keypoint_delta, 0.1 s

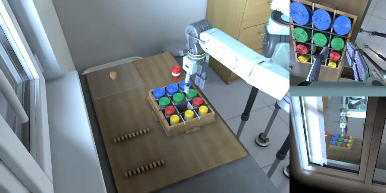R 149 669 721, 0 100 0, 84 0 55, 54. Base. Camera 781, -5 70 71, 100 7 0

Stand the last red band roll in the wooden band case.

R487500545498500503501500498 B500500500
